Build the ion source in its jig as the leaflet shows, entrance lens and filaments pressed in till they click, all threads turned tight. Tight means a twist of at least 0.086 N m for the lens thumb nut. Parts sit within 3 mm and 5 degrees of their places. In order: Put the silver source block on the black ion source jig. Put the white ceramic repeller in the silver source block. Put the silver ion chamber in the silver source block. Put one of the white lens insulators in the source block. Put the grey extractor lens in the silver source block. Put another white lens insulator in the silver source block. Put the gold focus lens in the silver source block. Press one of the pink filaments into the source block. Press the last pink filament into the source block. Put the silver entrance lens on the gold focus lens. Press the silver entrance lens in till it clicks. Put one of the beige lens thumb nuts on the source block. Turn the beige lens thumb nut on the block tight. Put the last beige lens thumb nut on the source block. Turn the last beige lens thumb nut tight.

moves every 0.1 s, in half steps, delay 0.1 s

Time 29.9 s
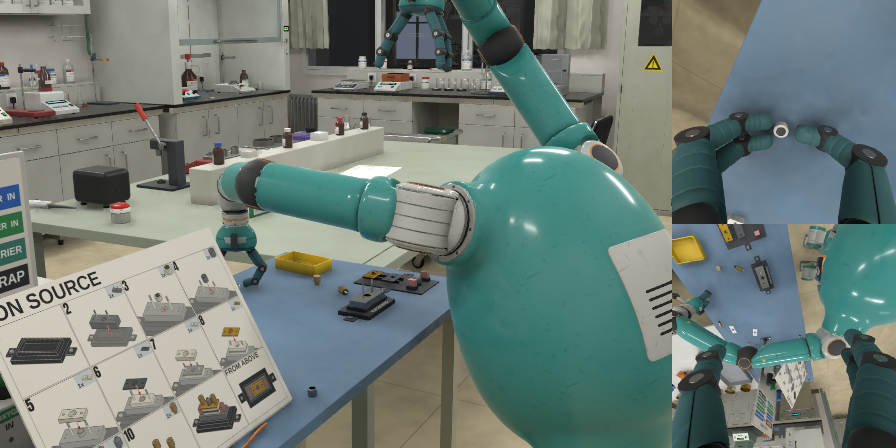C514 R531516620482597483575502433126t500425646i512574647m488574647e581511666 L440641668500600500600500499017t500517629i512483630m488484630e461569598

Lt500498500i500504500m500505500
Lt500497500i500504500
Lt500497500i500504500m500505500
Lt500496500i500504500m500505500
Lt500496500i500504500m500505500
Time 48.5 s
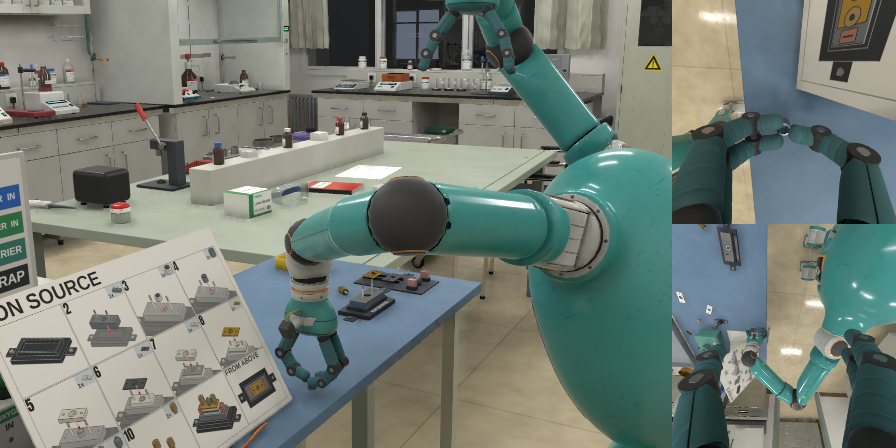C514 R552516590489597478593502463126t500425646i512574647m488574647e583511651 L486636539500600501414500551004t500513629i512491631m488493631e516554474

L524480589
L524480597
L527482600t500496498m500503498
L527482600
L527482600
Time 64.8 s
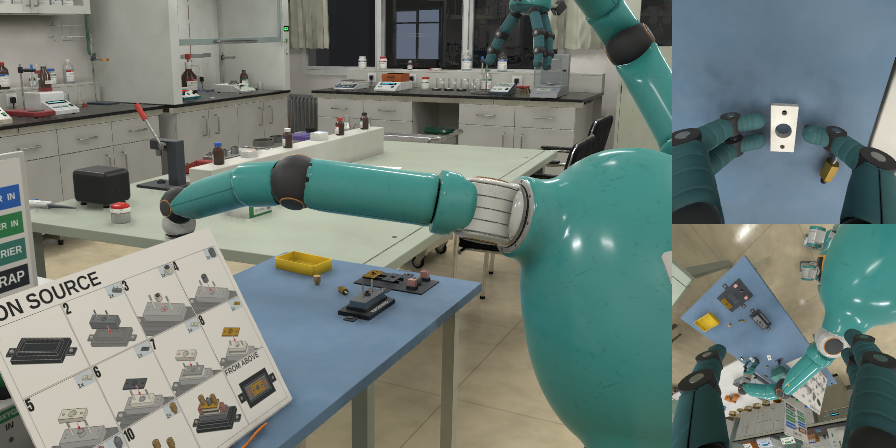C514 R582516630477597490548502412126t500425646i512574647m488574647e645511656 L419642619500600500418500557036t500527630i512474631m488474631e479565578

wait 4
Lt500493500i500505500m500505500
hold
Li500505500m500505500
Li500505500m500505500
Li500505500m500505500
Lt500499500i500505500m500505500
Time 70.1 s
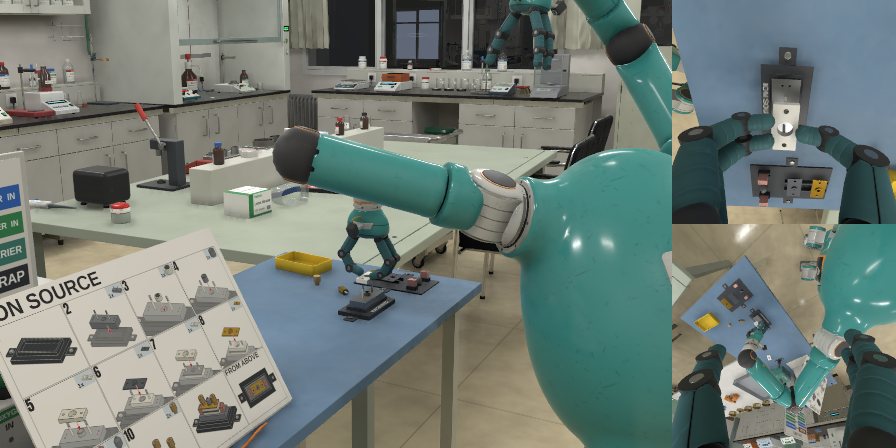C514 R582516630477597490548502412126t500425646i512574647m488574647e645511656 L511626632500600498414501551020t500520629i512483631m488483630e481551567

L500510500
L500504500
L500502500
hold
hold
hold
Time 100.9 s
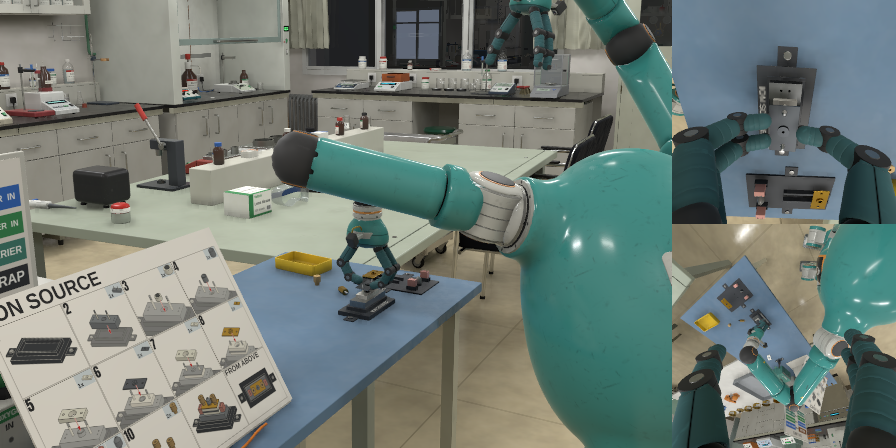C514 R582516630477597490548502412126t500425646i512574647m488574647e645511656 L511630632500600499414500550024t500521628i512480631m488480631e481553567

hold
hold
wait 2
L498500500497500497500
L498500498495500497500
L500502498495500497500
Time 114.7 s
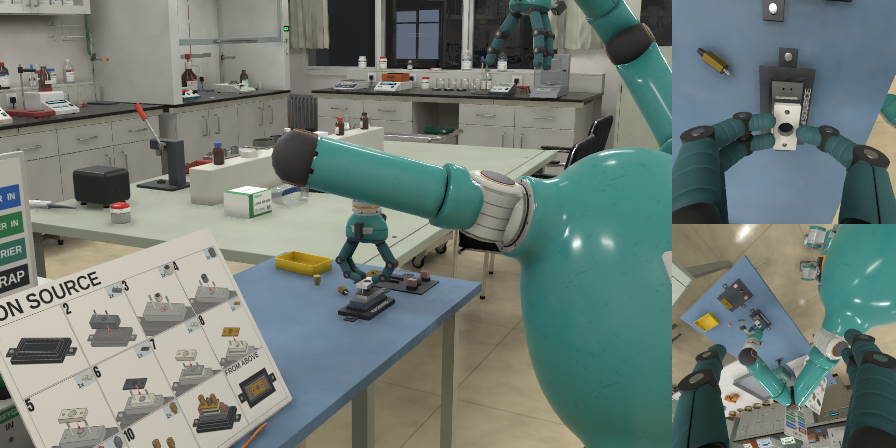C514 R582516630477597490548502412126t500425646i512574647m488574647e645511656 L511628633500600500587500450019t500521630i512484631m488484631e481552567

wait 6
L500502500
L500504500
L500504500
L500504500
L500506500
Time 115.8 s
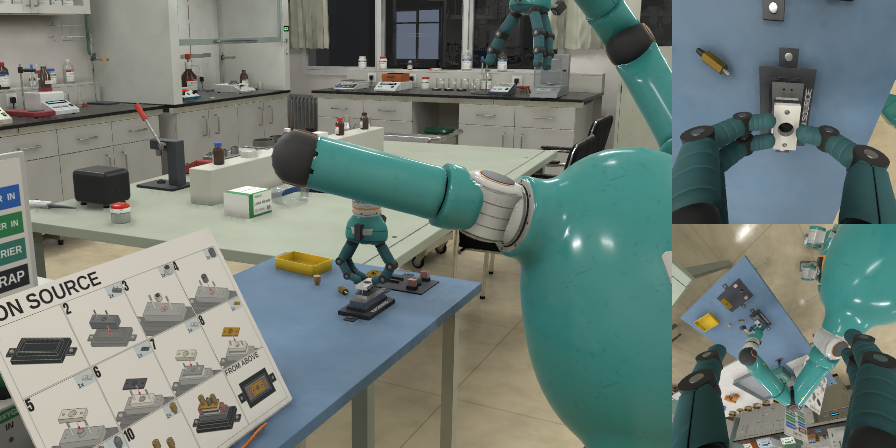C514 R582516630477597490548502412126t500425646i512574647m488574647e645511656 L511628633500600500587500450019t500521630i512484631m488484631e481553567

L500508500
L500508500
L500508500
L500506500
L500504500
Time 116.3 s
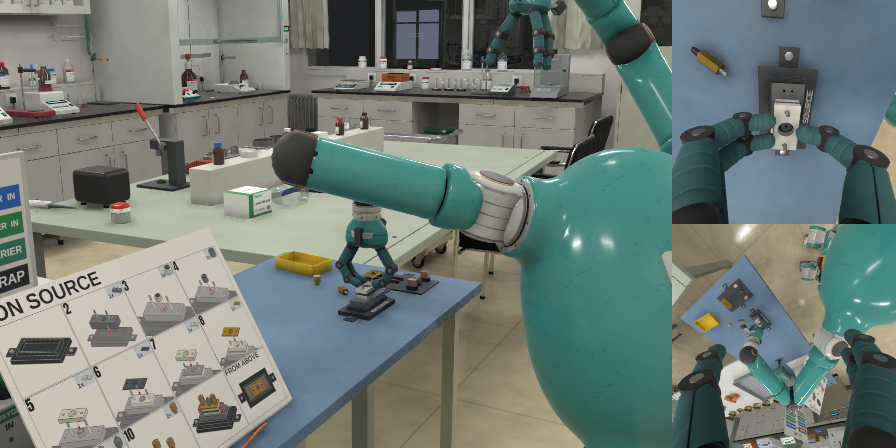C514 R582516630477597490548502412126t500425646i512574647m488574647e645511656 L511630633500600499587500450019t500521630i512484631m488484631e480553568

hold
L500502500
hold
hold
L500500500
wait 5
Lt500497498i500504498m500501499
Lt500499500i500501500m500501500
Lt500502500i500498500m500498500
Lt500503500i500497500m500497500
Lt500505500i500495500m500495500
Lt500506500i500491500m500491500
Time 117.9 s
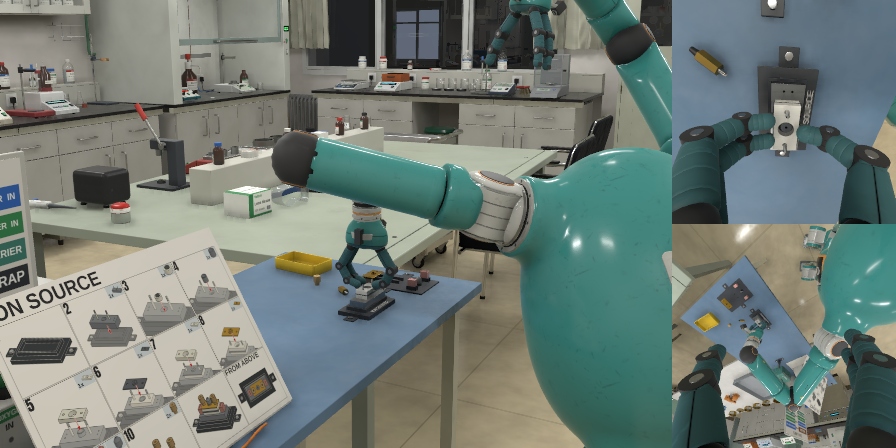C514 R582516630477597490548502412126t500425646i512574647m488574647e645511656 L511631633500600500587500450023t500523630i512482631m488482631e480553568

Lt500504499
Lm500495499
hold
hold
Li500500499
Lt500499500
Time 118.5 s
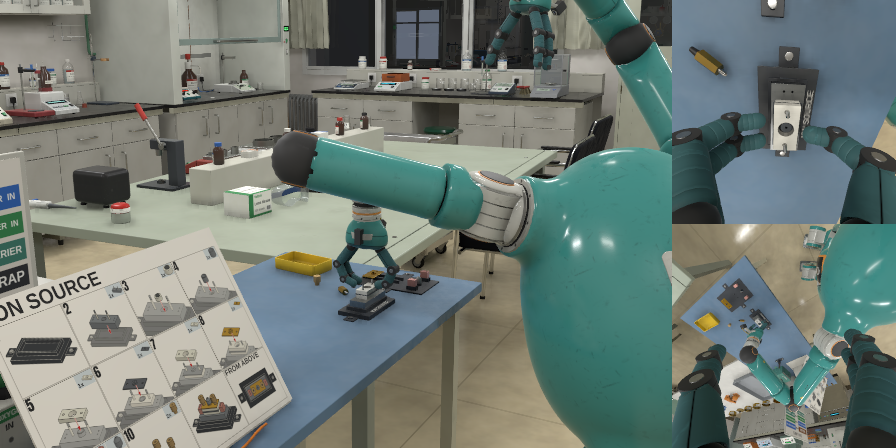C514 R582516630477597490548502412126t500425646i512574647m488574647e645511656 L511631633500600500587500450035t500527629i512475630m488474630e480553568

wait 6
L500490500
L500474500
L503464515
L506468540
L508480567
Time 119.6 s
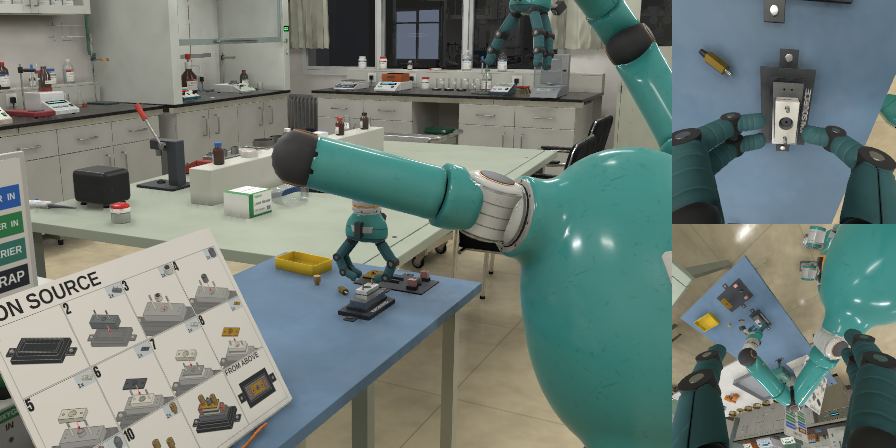C514 R582516629477597490548502412126t500425646i512574647m488574647e645511656 L511625635500600500587500450035t500526629i512475630m488474630e481552570

L510492588500502500500
L511500599
L513504601e524494597
L512504603
L511504603
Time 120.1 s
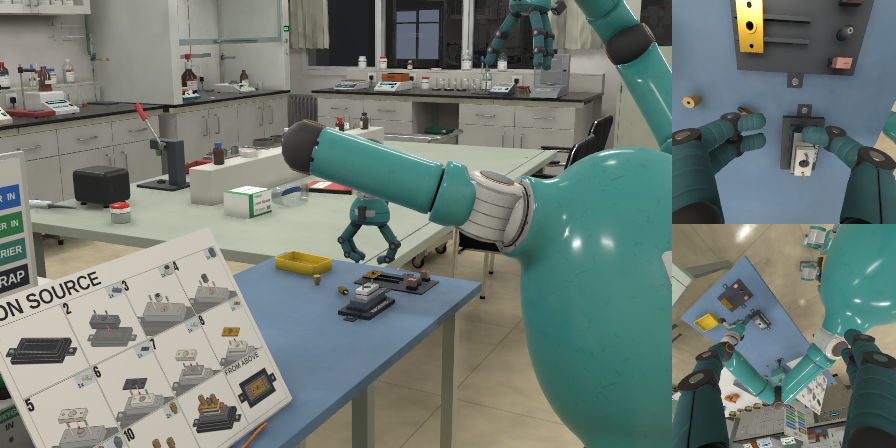C514 R582516630477597490548502412126t500425646i512574647m488574647e645511656 L514624659500600499586500449035t500526629i512475630m488474630e486550595

L510510594
L509514580
L508520557
L503526531
L499520512
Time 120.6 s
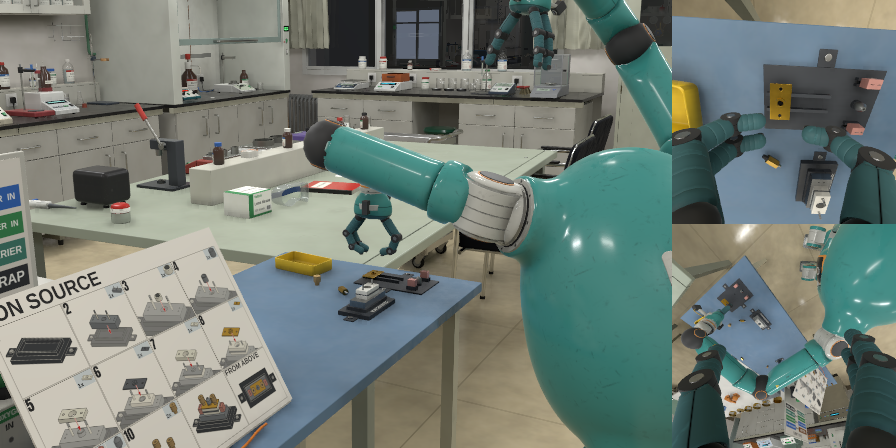C514 R582516630477597490548502412126t500425646i512574647m488574647e645511656 L517628680500600499586499449035t500526629i512474630m488474630e493555612

L499510504
hold
L500500500
hold
hold
hold
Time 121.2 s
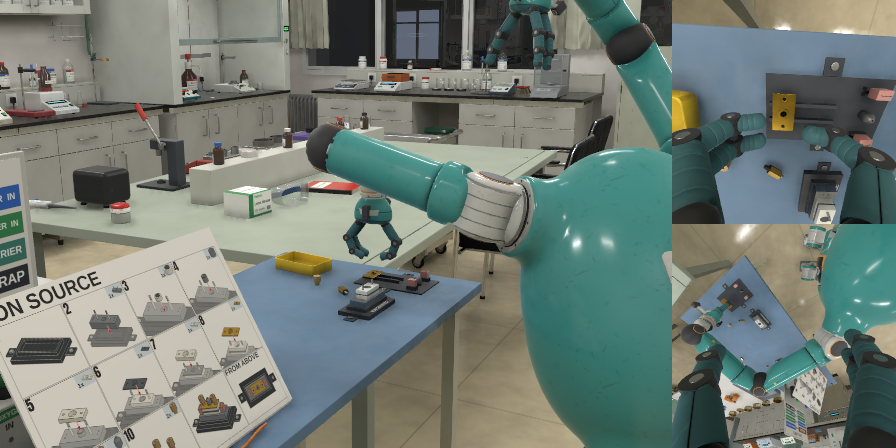C514 R582516630477597490548502412126t500425646i512574647m488574647e645511656 L516630681500600500586500449035t500526629i512474630m488474630e493555612

hold
L500512500
L500526502502502500500e501506504
L500534502e503506507
L500532502
L500528500
L500522498
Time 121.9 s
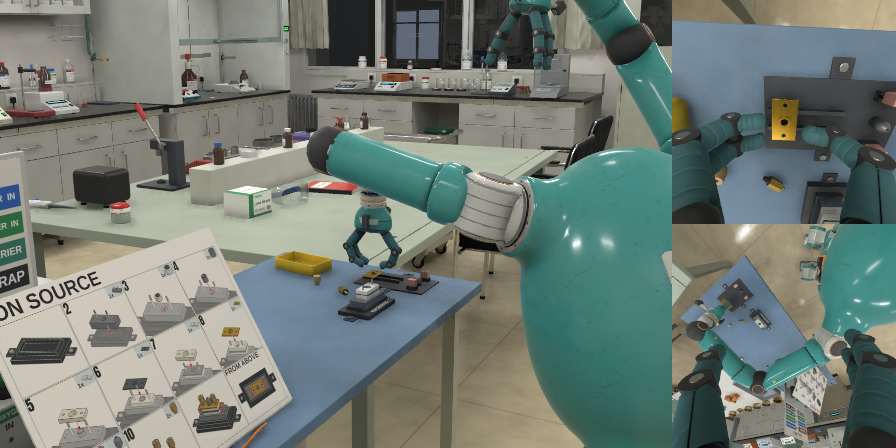C514 R582516630477597490548502412126t500425646i512574647m488574647e645511656 L516636682500600501586500449035t500526629i512474630m488474630e493558613

L500516500
L500512500
hold
hold
hold
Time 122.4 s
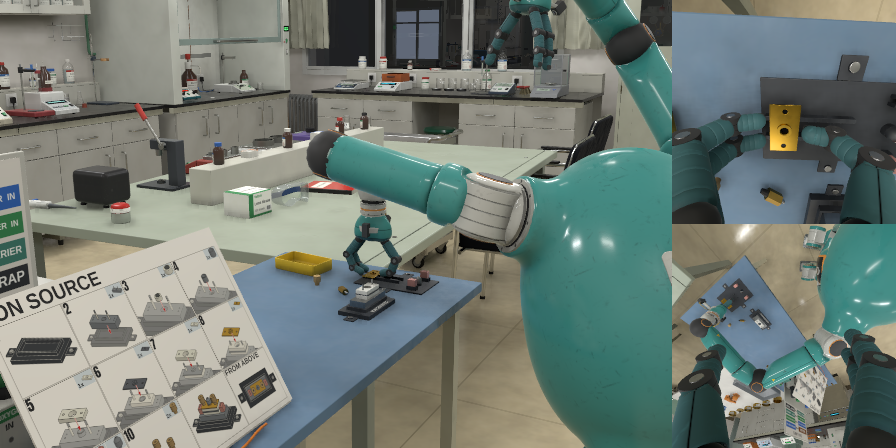C514 R582516630477597490548502412126t500425646i512574647m488574647e645511656 L516640681500600501586500449035t500526629i512474630m488474630e493559614

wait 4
Lt500495500i500505500m500505500
hold
hold
Lt500498500i500499500m500499500
Lt500498500m500499500
Lt500498500
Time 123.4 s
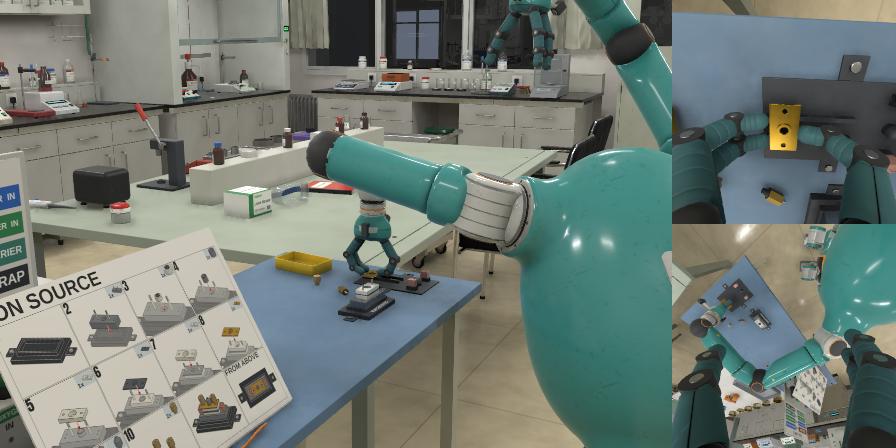C514 R582516630477597490548502412126t500425646i512574647m488574647e645511656 L516640682500600501586501449028t500522629i512477631m488477631e493559614

Lt500497500
Lt500497500
hold
Lt500498500
Lt500502499i500502499m500502499
Lt500500499i500503499m500504499
hold
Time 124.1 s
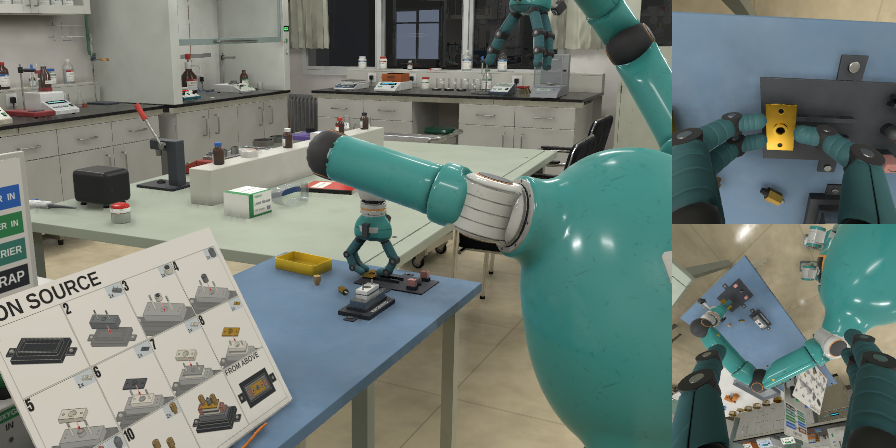C514 R582516630477597490548502412126t500425646i512574647m488574647e645511656 L516640681500600501586500449026t500519629i512476631m488476631e493559614

Lt500499499i500503499
Lt500498499i500503499
Li500504499m500504499
Lt500497499
L502492500i500505498m500505498
L502476500t500496498
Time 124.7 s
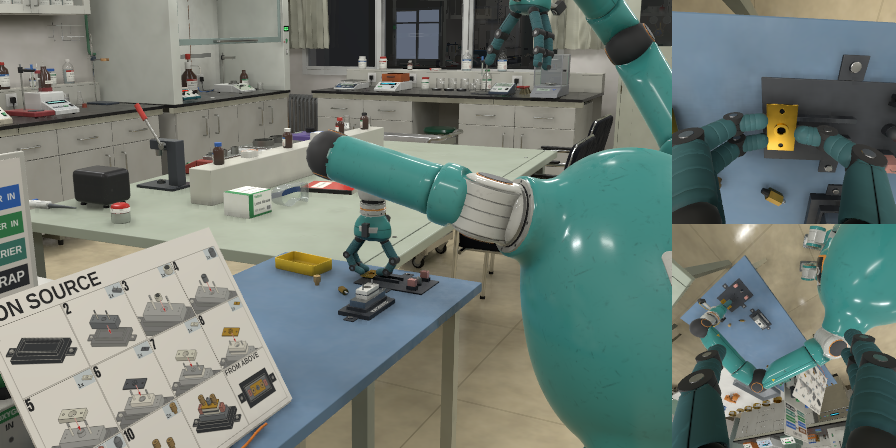C514 R582516630477597490548502412126t500425646i512574647m488574647e645511656 L516640681500600501586500449025t500519629i512477630m488477631e493559614

L501464488t500496498i500505498m500506498
L495460464t500494497i500505498m500506498
L491464439
L491470420
L489474408i500506498
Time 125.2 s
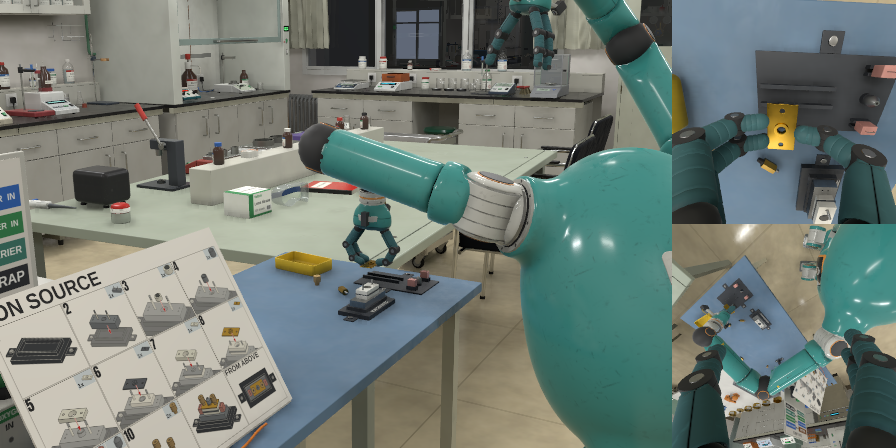C514 R582516630477597490548502412126t500425646i512574647m488574647e645511656 L515630670500600501586501449024t500519629i512478630m488478630e488553602

L490476404t500493496
L490476406e477482409
L490476406
L491480408
L490484414
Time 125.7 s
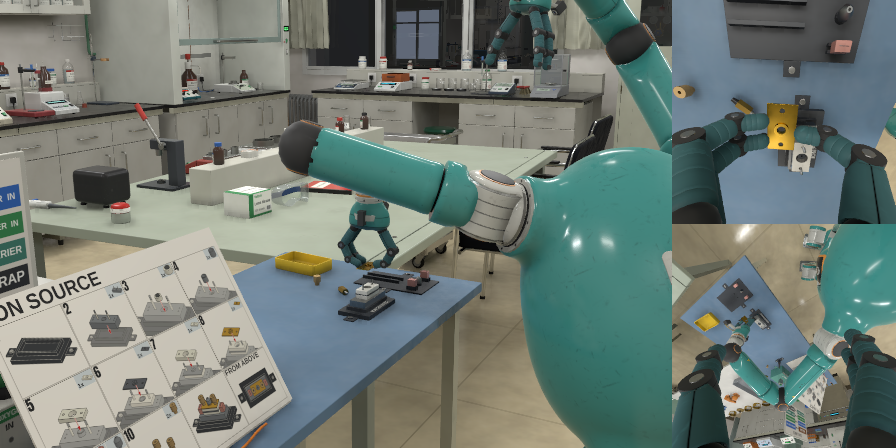C514 R582516630477597490548502412126t500425646i512574647m488574647e645511657 L512624644499600501586501449024t500519629i512478630m488478631e481551577

L492492431
L495504450
L496514471
L498520489
L498518498
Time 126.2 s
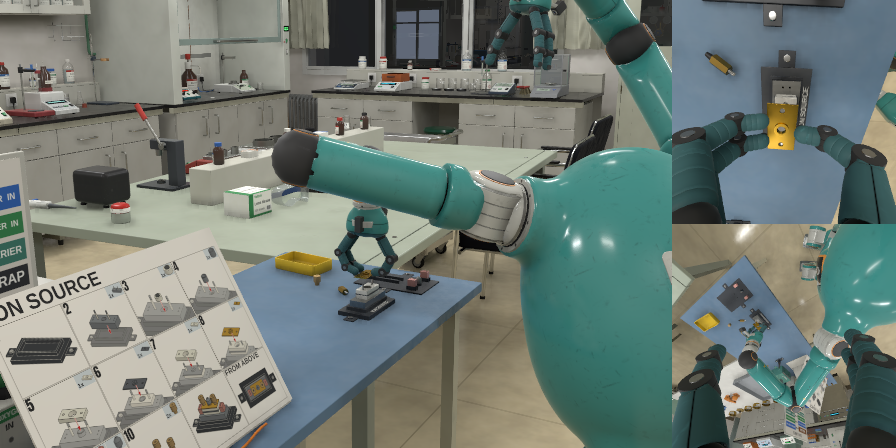C514 R582516630477597490548502412126t500425646i512574647m488574647e645511657 L511625633500600501586501449024t500519629i512478630m488478631e481552565

hold
hold
hold
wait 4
L504508499503500503500
L507516497505500507500
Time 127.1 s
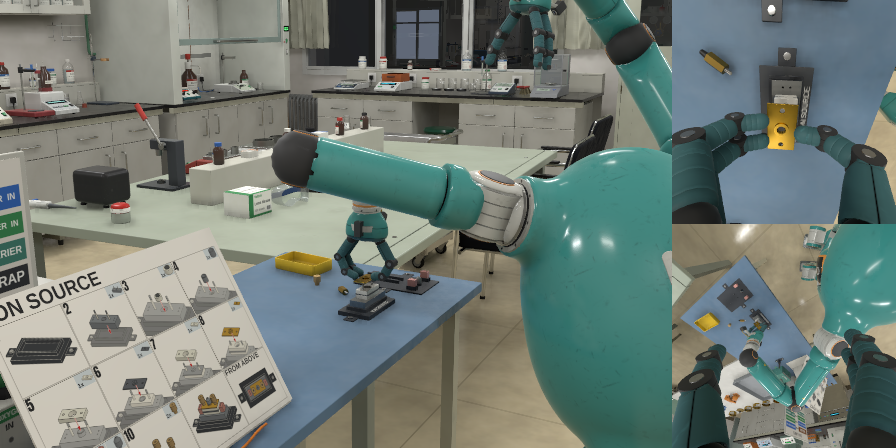C514 R582516630477597490548502412126t500425646i512574647m488574647e645511656 L511627633499600501586501449024t500519629i512478630m488478631e481553565

L505514497
L502510498
Lt500496498i500503499m500504499
L500502500t500498499i500502500m500502499
hold
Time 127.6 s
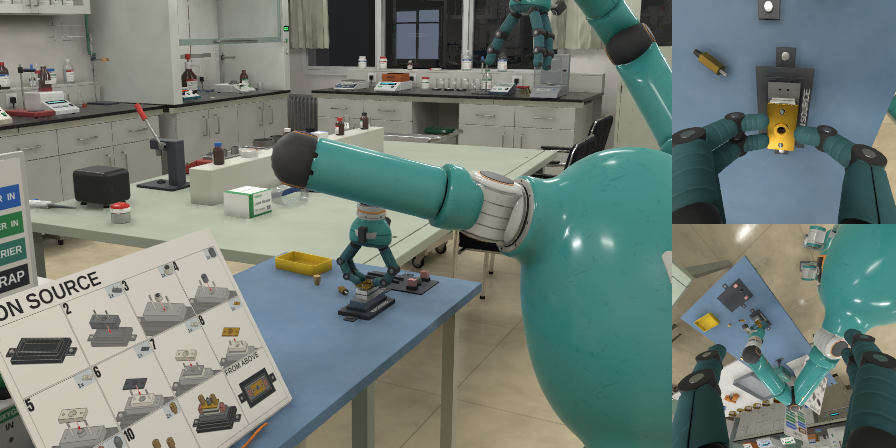C514 R582516630477597490548502412126t500425646i512574647m488574647e645511657 L512629632496600503586504449023t500518629i512478630m488478631e480553566

hold
hold
Li500502499
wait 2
L500500500503498503500
L500502498507498506500
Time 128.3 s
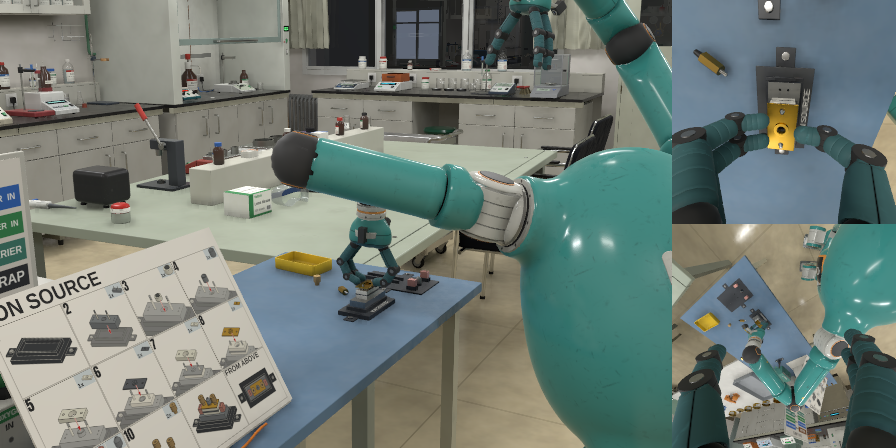C514 R582516630477597490548502412126t500425646i512574647m488574647e645511657 L512629632496600503586505449023t500518629i512478631m488478631e480553566

L500504498507498506500
L500504500
L500504500502500502500
hold
L500502500
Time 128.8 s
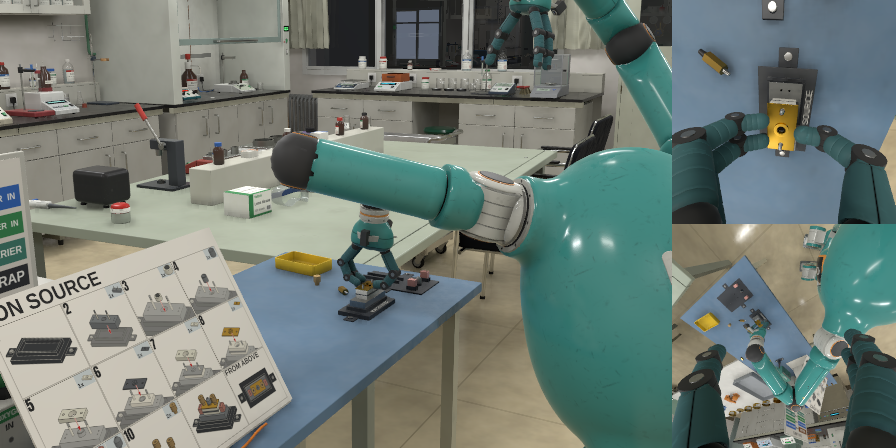C514 R582516630477597490548502412126t500425646i512574647m488574647e645511657 L512630632493599507586510450023t500518629i512478631m488478631e480553565

L500502500
L500502500
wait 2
Lt500499500i500501500m500501500
Lt500500501i500501500m500501500
Lt500502500i500498500m500498500
Lt500503500i500497500m500497500
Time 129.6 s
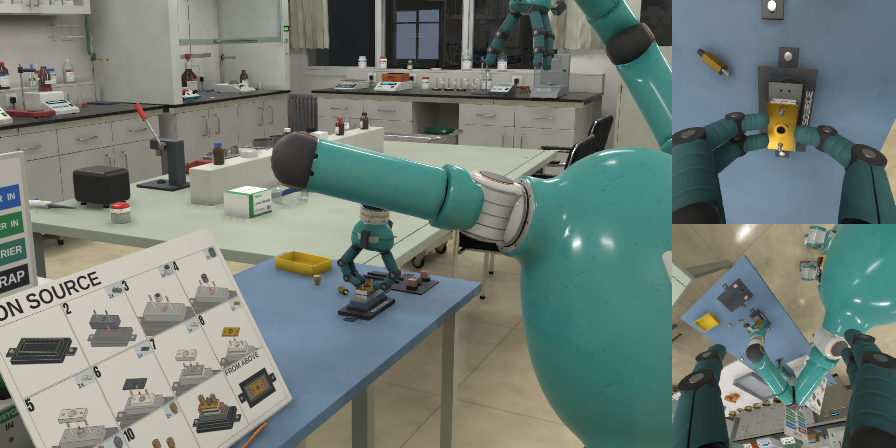C514 R582516630477597490548502412126t500425646i512574647m488574647e645511657 L512631632493599507586510450024t500519629i512478631m488478631e480553565

Lt500504500i500496500m500496500
Lt500505500i500498500m500498500
hold
Lt500503501
Lt500502501
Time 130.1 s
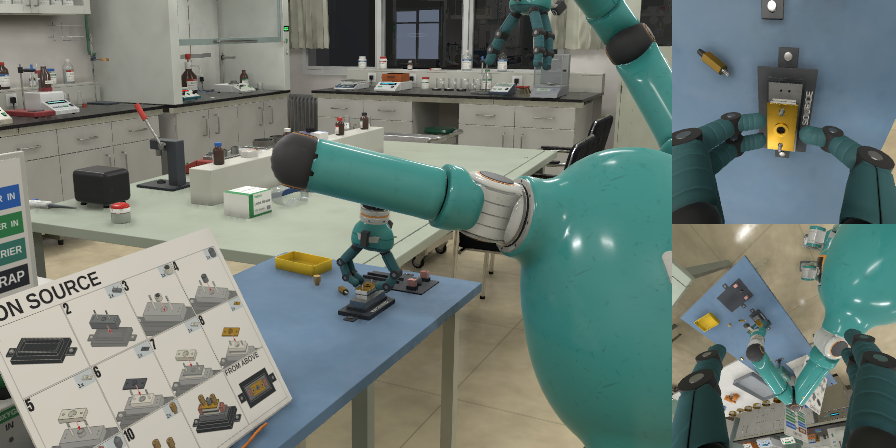C514 R582516630477597490548502412126t500425646i512574647m488574647e645511657 L512631632493599507586510450033t500525629i512475631m488474631e480553565

hold
Lt500501500
hold
L500492500
L500476500
L510466510498494498500
L527468528497486497500
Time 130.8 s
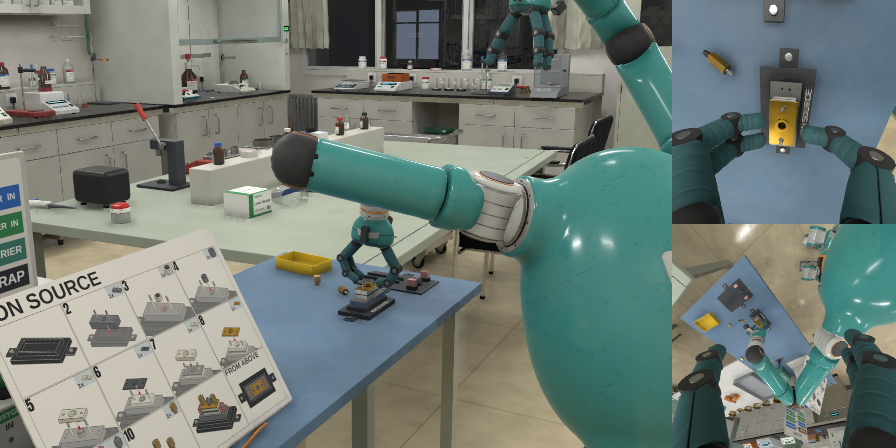C514 R582516630477597490548502412126t500425646i512574647m488574647e645511657 L512626633493600506587509451034t500526629i512475631m488474631e481553565

L545478549497478495500
L560490564497474495500e513482599
L567498570495474495500e521482609
L568500572495472493500e530482607
L564506565497474493500
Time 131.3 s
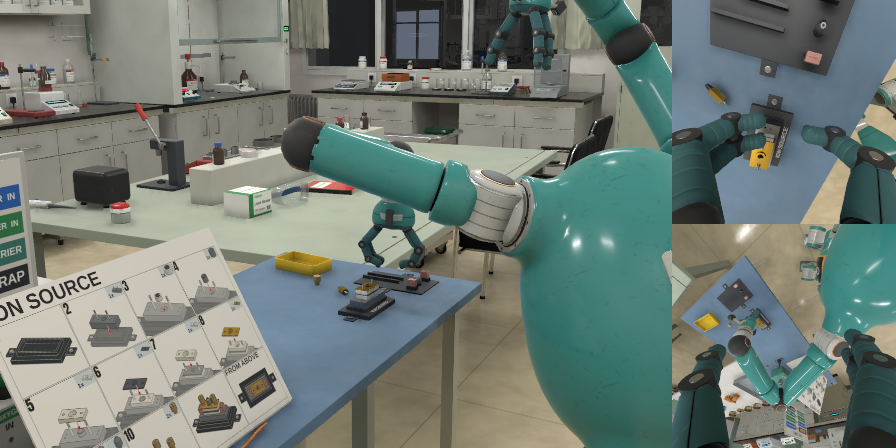C514 R582516630477597490548502412126t500425646i512574647m488574647e645511656 L528624649497600501596503473034t500526629i512475631m488474631e485548591

L554510555499478494500
L539520539499484496500
L522524523500490498500
L509520508
L502510502
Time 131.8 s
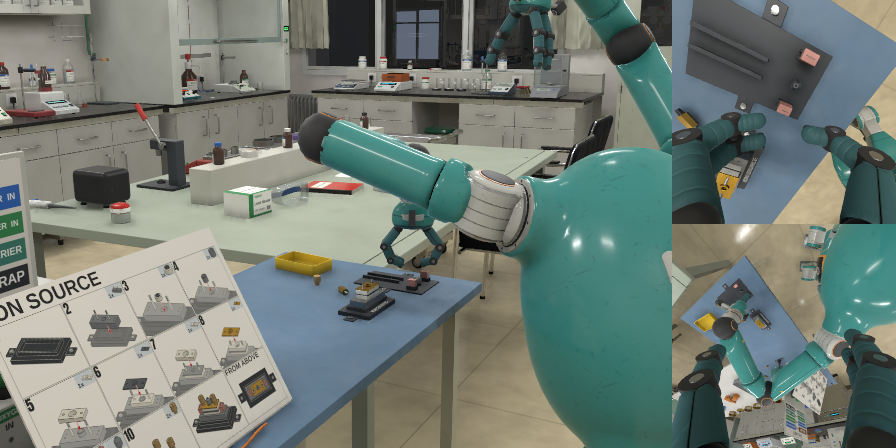C514 R582516630477597490548502412126t500425646i512574647m488574647e645511656 L537628658500600500599500485034t500526629i512475631m488474631e490550604

hold
hold
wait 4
L500518500t500499500i500501500m500501500
L498536500t500497499i500503499m500503499
L498540500498500498500t500499500i500501500m500501500
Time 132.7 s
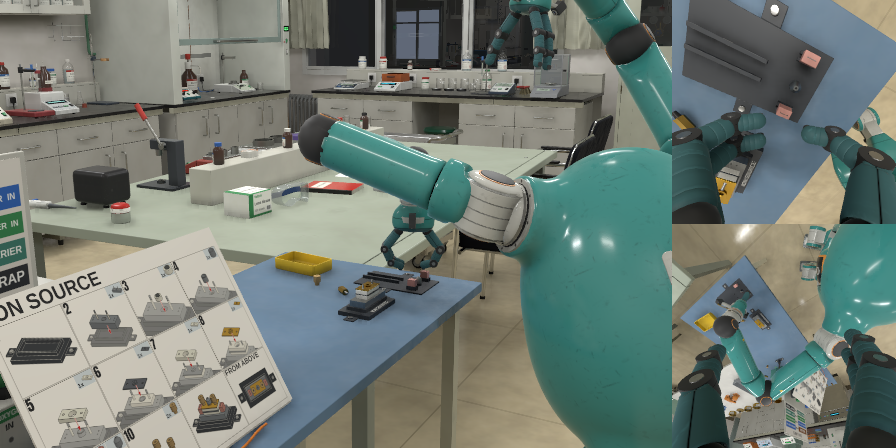C514 R582516630477597490548502412126t500425646i512574647m488574647e645511656 L537630658500600500599500485034t500526629i512475631m488474631e490550604

L500534500t500497499i500503499m500503499
L500526500t500498500i500502500m500502500
L500518498t500499499i500502499m500502499
L500510500t500500501i500501500m500501500
Lt500499500i500502500m500502500
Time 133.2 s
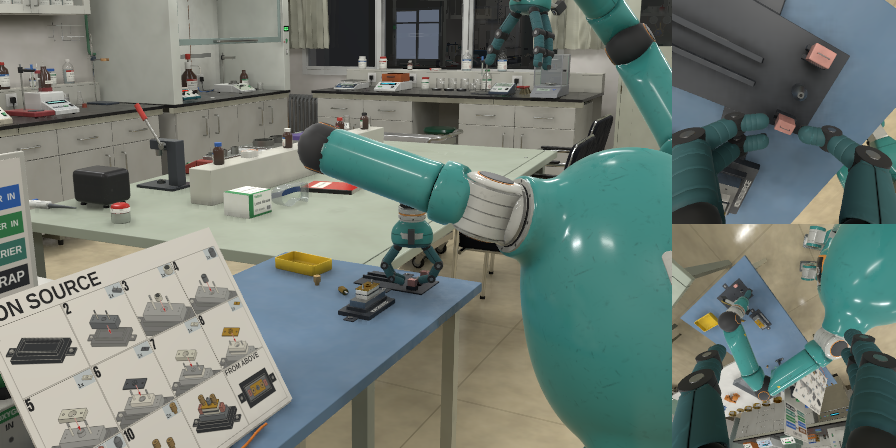C514 R582516630477597490548502412126t500425646i512574647m488574647e645511656 L537638658501600500599499485028t500523629i512478630m488478630e489555606

Lt500500501i500501501m500501501
Lt500498500i500502500m500502500
Lt500500501i500499500m500500501
Li500499500
Lt500501500i500499500m500499500
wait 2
Lt500491500i500508500m500509500
Lt500498499i500502499m500502499
Lt500493497i500505498m500505498
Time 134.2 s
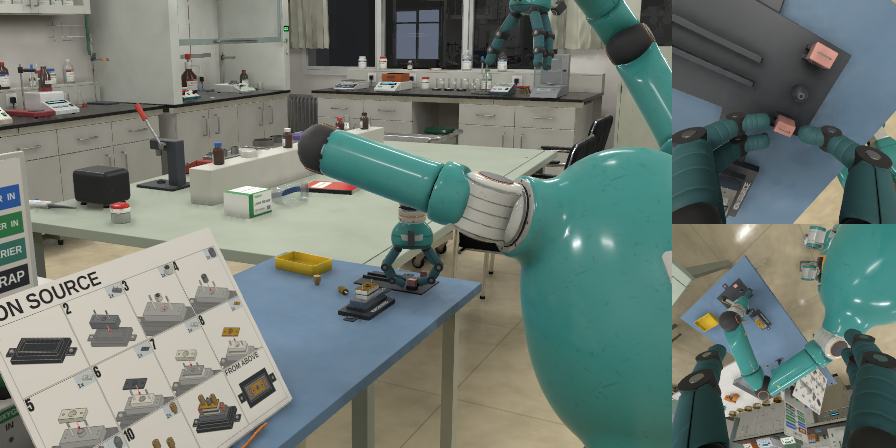C514 R582516630477597490548502412126t500425646i512574647m488574647e645511656 L537638658501600500599499485021t500519630i512481631m488482631e489555606

Lt500498500i500505500m500505500
Li500504501m500504501
Lt500499501i500504501m500504501
Lt500500499i500501499m500501499
Lt500494496i500506497m500505497
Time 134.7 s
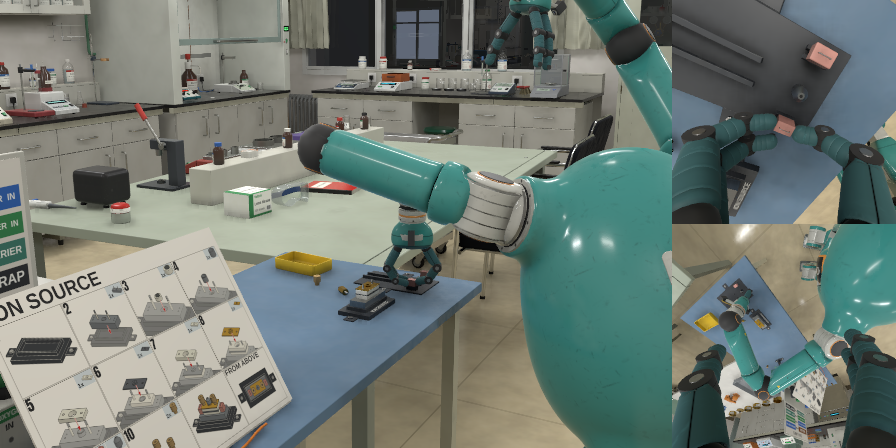C514 R582516630477597490548502412126t500425646i512574647m488574647e645511657 L537638658501600500599499485013t500516629i512486631m488487631e489555606

Lt500488492i500510494m500509494
Lt500487493i500511494m500509495
Lt500487493i500513494m500508497
Lt500488494m500504500
Lt500489494
